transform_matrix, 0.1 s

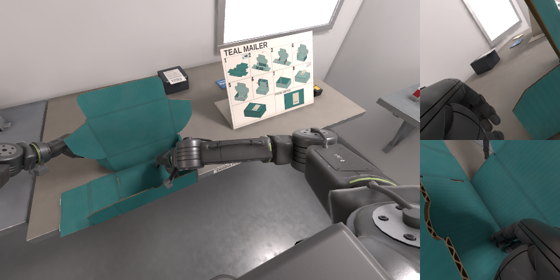R 489 -45 13, 4 1 -100, 89 46 4, 81, tips 12 -11 102, 18 89 104, 3 90 106, -11 90 103, -23 88 86. L 656 182 48, 10 -39 -92, -65 67 -36, 7, tips 12 -29 104, 18 -49 106, 3 -49 105, -10 -50 102, -24 -51 92. Base. Camera 120 -31 570, 60 -27 -75, -41 -91 0
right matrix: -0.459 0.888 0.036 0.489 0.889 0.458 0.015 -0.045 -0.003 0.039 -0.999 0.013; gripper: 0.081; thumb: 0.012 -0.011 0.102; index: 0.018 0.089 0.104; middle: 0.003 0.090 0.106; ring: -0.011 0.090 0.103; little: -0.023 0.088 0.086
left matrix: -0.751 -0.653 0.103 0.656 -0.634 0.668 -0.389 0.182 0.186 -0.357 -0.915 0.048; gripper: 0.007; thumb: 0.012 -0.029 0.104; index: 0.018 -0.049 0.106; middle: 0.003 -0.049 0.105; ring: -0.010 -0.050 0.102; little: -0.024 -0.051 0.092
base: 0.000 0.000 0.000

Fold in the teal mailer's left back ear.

right matrix: -0.450 0.893 0.018 0.490 0.893 0.450 0.009 -0.046 0.000 0.020 -1.000 0.002; gripper: 0.073; thumb: 0.017 -0.006 0.103; index: 0.018 0.089 0.105; middle: 0.001 0.085 0.108; little: -0.023 0.087 0.086
left matrix: -0.761 -0.641 0.095 0.654 -0.621 0.679 -0.391 0.131 0.186 -0.357 -0.915 0.045; middle: 0.003 -0.049 0.106
base: 0.000 0.000 0.001
